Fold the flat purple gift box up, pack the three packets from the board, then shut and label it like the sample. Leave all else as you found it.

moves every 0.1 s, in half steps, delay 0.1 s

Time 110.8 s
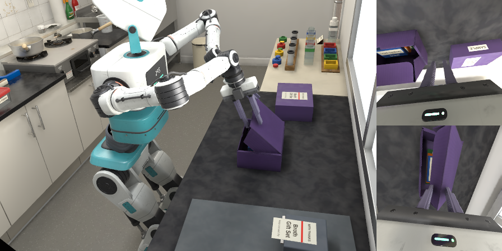C530 R548670531537592488588461474040e480605478 L563674590567572482525501597024e518605674

R481542502488500461500
R484544502488500461500
R487544503489500463503 L500502500
R488534504498500491500
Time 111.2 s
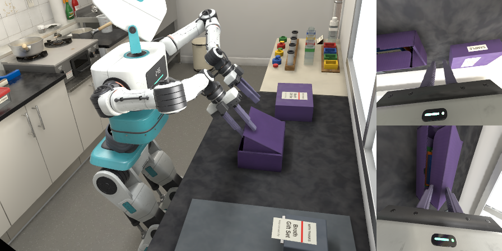C530 R544680531565573480570432479040e480609476 L563674590567572482525501597024e518605674

R485520504509500531524
R482510504516500553500
R478506507520500558500
R479502509518500552500
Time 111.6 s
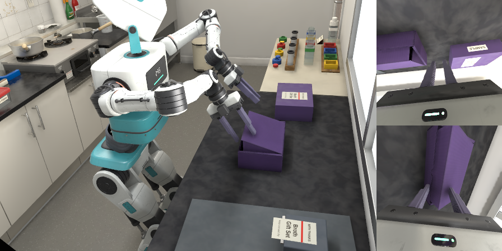C530 R540683532540591488587458474064e479609475 L563674590567572482525501597024e518605674

R486502508513500543518
R486508508512500534500
R482516506508500527500
R481528505505498519500
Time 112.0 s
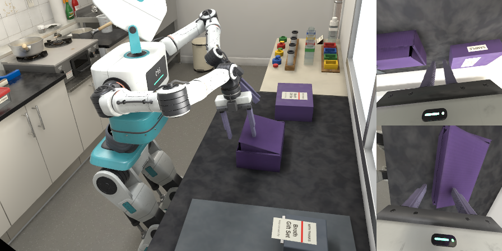C530 R537684534514599496595485471083e482612477 L563674590567572482525501597024e518605674

R490530503503500513500
R496528501502500509500
R497526500
R497518500
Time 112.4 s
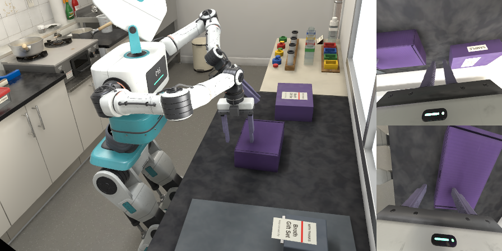C530 R536689534508600497595491472082e483615478 L563674590567572482525501597024e518605674

hold
R497496500
R497476500
R500452500
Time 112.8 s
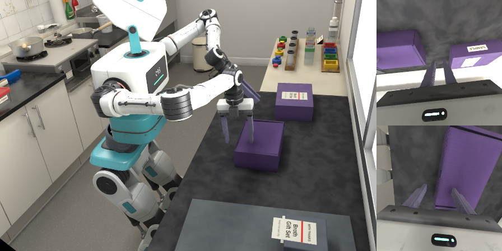C530 R535687534508600497596491472082e483614478 L563674590567572482525501597024e518605674

R501436502
R502450499
R502478499
R500498500
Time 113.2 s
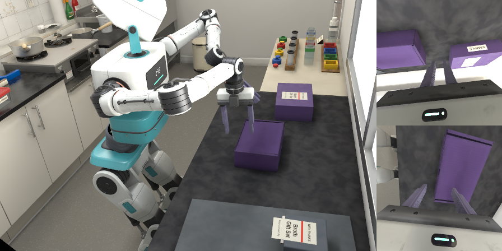C530 R535678534508600497596492472082e482610478 L563674590567572482525501597024e518605674

hold
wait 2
R504496444494502489460
R505492387488504479460
R505488361486506473460e421488419
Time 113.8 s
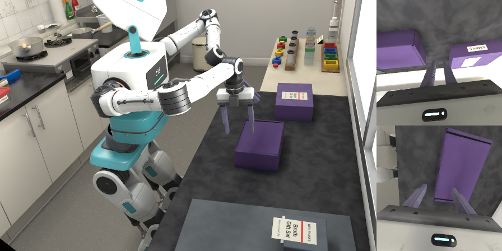C530 R536678530511599495595488471082e480610475 L563674590567572482525501597024e518605674

R505490364485506474500
R506490365485504474460
R506492365486504475479
R502496366484506477500
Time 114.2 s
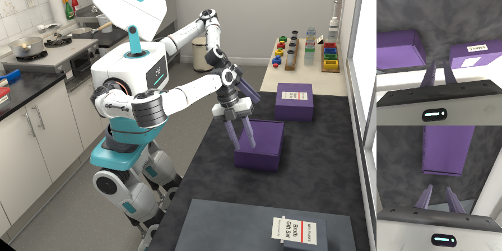C530 R537675500530594485589466470042e462609459 L563674590567572482525501597024e518605674

R501500372483506478500
R501506378483504478500e424522465
R499512382484504480500e425526470
R497514386484504480500e430528476
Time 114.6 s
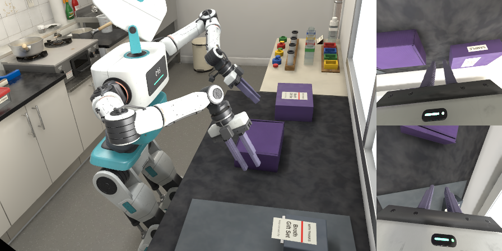C530 R538676472545585473581448472036e445614449 L563674590567572482525501597024e518605675

R497518386485506481500e434528481
R497518386485506481500e440530486
R494518385482504481500e444526490
R495518387482504481500
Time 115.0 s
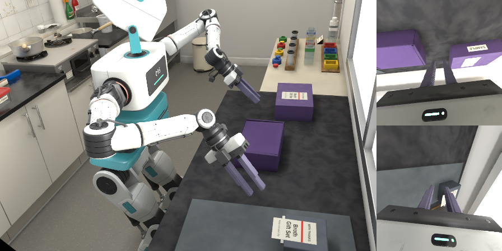C530 R537680444557572461570432477036e428622444 L563674590567572482525501597024e518605674

R496514394485504481500
R495510435491502489500
R498502478
R502498499
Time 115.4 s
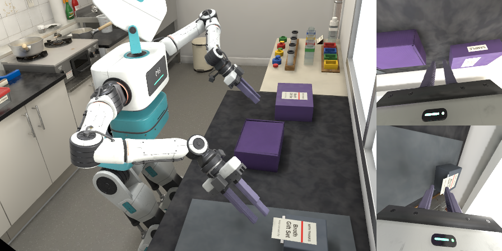C530 R537682426564562455562424482036e421625443 L563674590567572482525501597024e518605674

hold
R503502498
R525508486
R547514473
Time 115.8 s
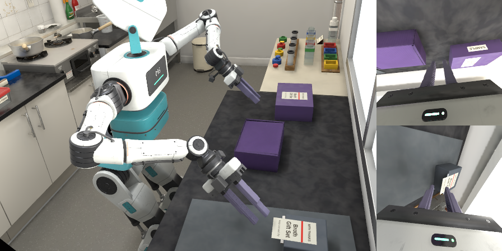C530 R538683425563562454562424482036e424625443 L563674590567572482525501597024e518605674

R551512471
R537504476
R520494487
R508492497
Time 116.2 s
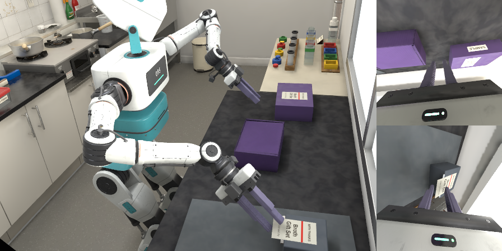C530 R547684420563563454562424482036e432625444 L563674590567572482525501597024e518605674

R502484499
R500478500499500498480
hold
R500498500
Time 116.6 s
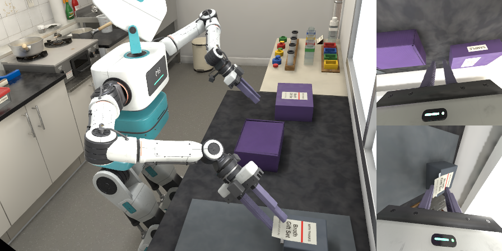C530 R547681420564562454562423482036e431624444 L563674590567572482525501597024e518605674

R502504499
hold
R500500500500500500484
hold
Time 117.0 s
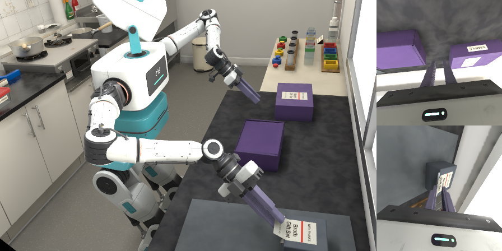C530 R548681419564562454562423482005e431624444 L563674590567572482525501597024e518605674

hold
hold
hold
R487476503
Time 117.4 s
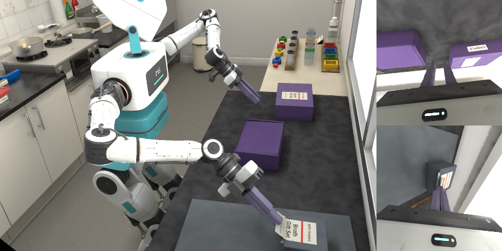C530 R548681420564562454562423482000e431624444 L563674590567572482525501597024e518605674

R475454510
R472446529
R481452550
R495470588501502502500e515482503
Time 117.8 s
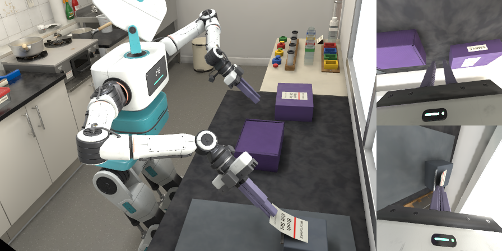C530 R543673422564562454562423482000e426623443 L563674590567572482525501597024e518605674

R507488619e543478507
R514496634e561480510
R515498636e578480518
R515498636500502500500e588480525
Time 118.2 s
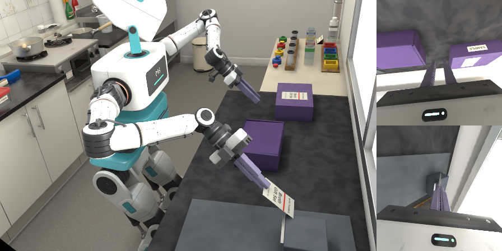C530 R544669449563562454562424481000e438618446 L563674590567572482525501597024e518605674

R515496636e594480533
R512498635e603482547
R512498635e603480557 L502500493498502504476
R515498636e605484570 L511504456493508526500
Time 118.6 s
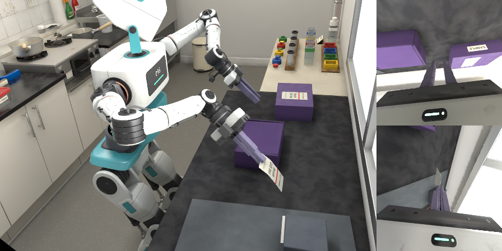C530 R546668479563562453561423481000e459614456 L563674590567572482525501597024e518605674

R515496636500502500500e604484584 L520502416484516551500
R514498634 L524498395478520560500
R515498633 L525494392476522560500
R513496627 L521492397476520554500
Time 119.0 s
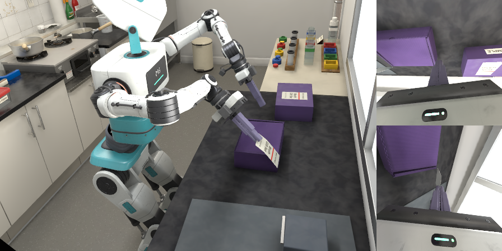C530 R549667509562562452561423480000e481612476 L567674572535588467532522592000e523606664

R511498618e559494598 L519494404478518550500
R505510600e543482594 L511500407482516542500
R497526581e530490578 L500508409486512531500
R489542551 L491518413492506519500
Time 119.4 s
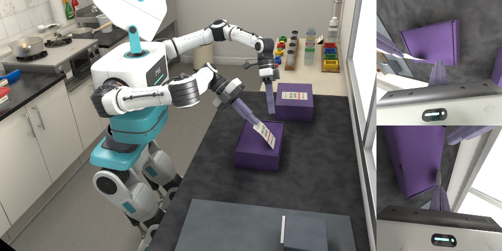C530 R551669532562562452561423481000e491610496 L571674551498588452531546583000e531615644

R484548525e513518526 L484524421
R481550512e508508519 L480528426
R481550508e506506518 L480528429499500498500
R485538504501500502500e505508509 L486522447
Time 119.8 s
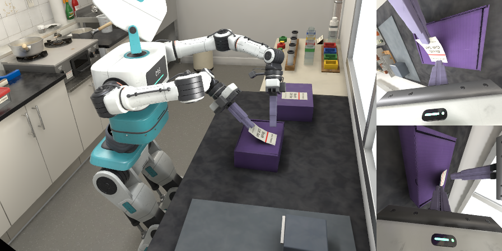C530 R547679538562562452561423481000e493612501 L567679534492586450529550581000e532619629

L494512477
hold
L501498502
hold
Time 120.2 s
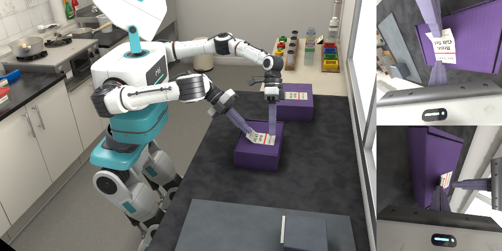C530 R546682538562562452561424480000e493613502 L566681529492586450530550581000e531620627

hold
hold
L497514500
L497530500
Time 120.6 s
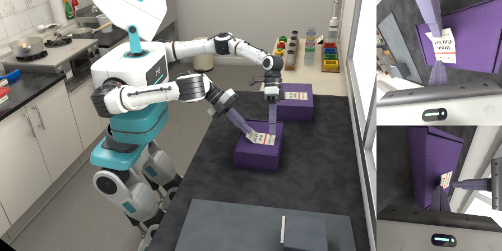C530 R546682538562562452562424480000e493613501 L566681529492586450530550581000e531620627

L498536501
R500500500500500500518 L498532501
R498498501 L500518500
R497498502500502500500 L500516500
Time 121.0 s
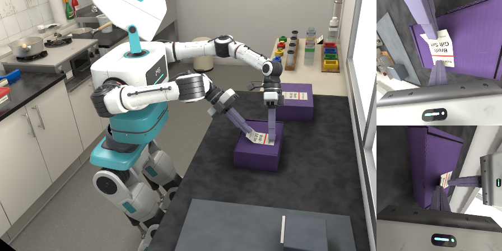C530 R546682538562562452561423480001e493613501 L565686529492586449530551581000e532623628

R491498505
R485496510
R470492521e500474526
R457486523500500500512e494448535 L500512500
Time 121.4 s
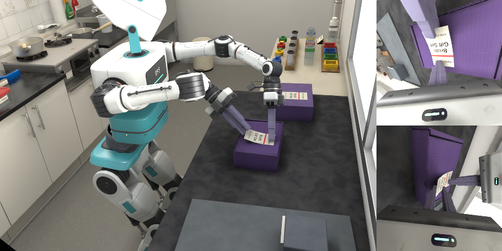C530 R543681540562562452561424480018e493613502 L565686529492586449530551581000e532623628

R456480489e481432508 L501498502
R462476446e470438465 L496484501e497480502
R466474425e465456436 L466484512
R466474425e463470427 L439494520
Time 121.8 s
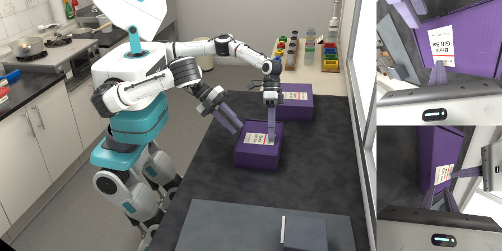C530 R533676533562562452561423480030e488598499 L562684530492586450530550581000e532620630

R466474427e459474428 L454518519
R469476431 L485530507
R480486455 L498524501
L500512500
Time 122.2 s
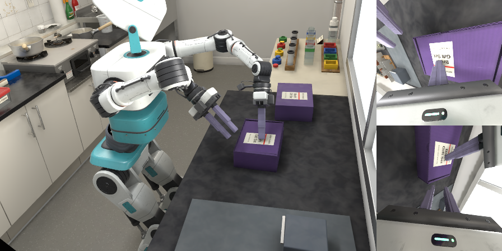C530 R527671519562562453561423480030e480594485 L556687532493586449530551581000e532620635

L500496500
L494482502
L465482510
L439494520
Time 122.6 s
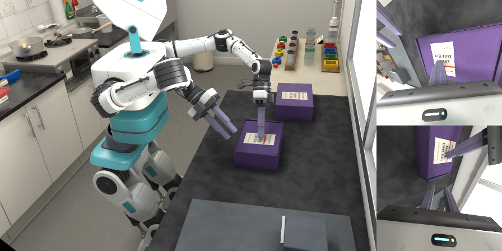C530 R527671519562562452561424480030e480594486 L553684533492586450530550581000e532618637

L455518517
L485532507
L499526498
L500510500
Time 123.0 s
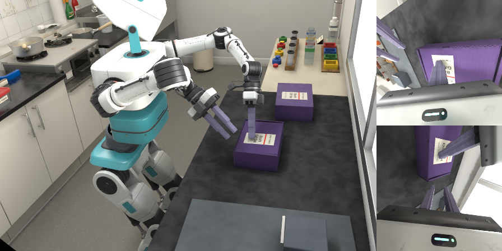C530 R527671520562562452561423480030e480594486 L547687535493586449530551581000e531618641

L500488500e498486497
L501462504
L510438525
L519432554
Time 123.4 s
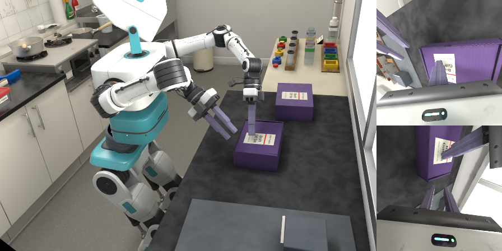C530 R527671519562562452561424480030e480594486 L548680537492586450530550581000e531614643

L525442574
L526456581500500500530e485486568
L525470577e484490561
L521480565e487498545
